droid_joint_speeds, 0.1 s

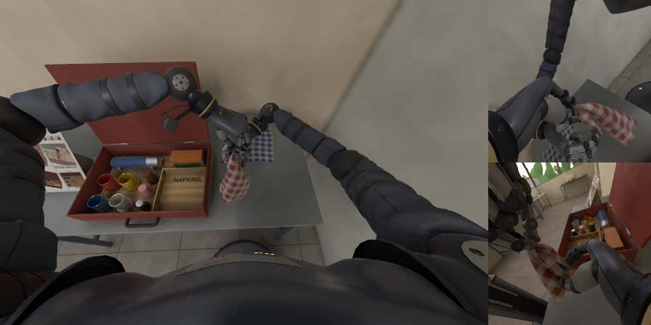R joints 52 17 -60 65 115 -88 -22, 433 13 225, -82 16 -54, 20 98 0, 37, tips 15 19 125, 24 72 125, 6 70 126, -10 40 66, -21 39 59. L joints 88 36 -92 106 124 -55 -54, 410 -1 332, -6 -16 -98, 35 92 -17, 0, tips 15 -36 125, 25 -48 125, 6 -49 125, -10 -43 56, -22 -42 51. Torso joints 830. Base. Head -3 58. Camera 119 -4 727, 53 -3 -85, -5 -100 0

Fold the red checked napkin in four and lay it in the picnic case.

[0.00, 0.00, 0.00, 0.00, 0.00, 0.00, 0.00, 0.71, 0.000, 0.014, 0.000, 0.000, -0.017, 0.000, 0.000, -0.019, 0.000, 0.000, 0.000, 0.000, 0.000, 0.000, 0.000, 0.00, 0.00, 0.00, 0.00, 0.00, 0.00, 0.00, 1.00, 0.000, 0.000, 0.000, 0.000, 0.000, 0.000, 0.000, 0.000, 0.000, 0.000, 0.000, 0.000, 0.000, 0.000, 0.000, 0.000, 0.000, 0.000, 0.00, 0.00, 0.00]
